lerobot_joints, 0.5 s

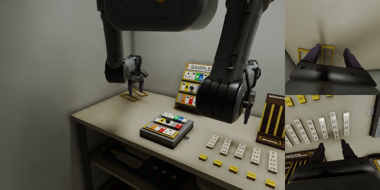R joints -34 -1 1 129 -9 -95 7, 241 -240 133, 0 -1 -100, 0 100 -1, 55. L joints -2 -2 27 95 -9 -93 56, 384 399 75, 0 -1 -100, -96 29 0, 77. Torso joints 595. Base. Camera -553 -328 500, 76 55 -35, 58 -81 -1
{"right_j1.pos": -33.7, "right_j2.pos": -1.3, "right_j3.pos": 1.3, "right_j4.pos": 129.1, "right_j5.pos": -8.8, "right_j6.pos": -95.2, "right_j7.pos": 6.6, "right_grip.pos": 58, "left_j1.pos": -2.0, "left_j2.pos": -1.7, "left_j3.pos": 26.5, "left_j4.pos": 95.3, "left_j5.pos": -9.4, "left_j6.pos": -93.1, "left_j7.pos": 55.7, "left_grip.pos": 82, "t1.pos": 595.0, "forward.pos": 0.0, "left.pos": 0.0, "turn_left.pos": 0.0}

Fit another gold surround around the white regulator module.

{"right_j1.pos": -33.7, "right_j2.pos": -1.3, "right_j3.pos": 1.4, "right_j4.pos": 129.1, "right_j5.pos": -8.8, "right_j6.pos": -95.3, "right_j7.pos": 6.6, "right_grip.pos": 58, "left_j1.pos": 8.7, "left_j2.pos": 6.3, "left_j3.pos": 32.5, "left_j4.pos": 75.6, "left_j5.pos": -8.3, "left_j6.pos": -86.5, "left_j7.pos": 51.9, "left_grip.pos": 82, "t1.pos": 595.0, "forward.pos": -0.2, "left.pos": -0.1, "turn_left.pos": 0.0}
